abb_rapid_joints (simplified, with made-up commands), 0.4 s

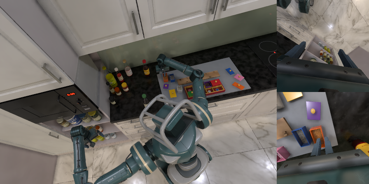R joints 82 47 -66 76 80 -106 59, 543 -331 74, 0 0 -100, 54 84 0, 14. L joints 5 111 14 108 117 -101 23, 336 421 204, 0 0 -100, 0 100 0, 110. Torso joints 268. Base. Camera -152 150 1118, 55 -16 -82, -55 -81 -21
T_ROB_R: MoveAbsJ [81.6,46.6,-66.0,75.5,79.6,-105.9,59.1], v10, fine, tool0;
T_ROB_R: g_MoveTo 13.5;
T_ROB_L: MoveAbsJ [5.2,111.1,14.3,108.2,116.6,-101.0,22.6], v10, fine, tool0;
T_ROB_L: g_MoveTo 110.0;
Set_torso [268.2];
Set_base [0.0,0.0,0.0];

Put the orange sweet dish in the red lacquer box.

T_ROB_R: MoveAbsJ [81.1,46.5,-65.9,75.4,79.4,-105.2,59.2], v20, fine, tool0;
Set_base [-0.1,-0.2,0.0];
